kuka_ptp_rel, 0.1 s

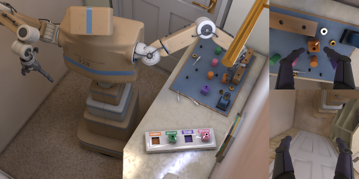R joints 158 28 -112 111 -84 58 75, 281 -226 1210, 0 0 -100, 0 100 0, 126, tips 0 -74 146, 0 74 147. L joints 55 135 -114 75 -45 36 -141, -159 707 935, 0 0 -100, 100 0 0, 54, tips 0 35 146, 0 -35 147. Torso joints 508. Base. Camera 918 482 2571, -45 -15 -88, -27 96 -2

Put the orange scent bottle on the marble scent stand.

L: PTP_REL {A1 1.59, A2 -0.67, A3 -1.61, A4 -0.17, A5 0.80, A6 -1.03, A7 0.29}
L: GRIP(45.4)
L: SET_thumb({thumb_x 0.0, thumb_y -2.4, thumb_z 0.0})
L: SET_index({index_x 0.0, index_y 1.7, index_z 0.0})
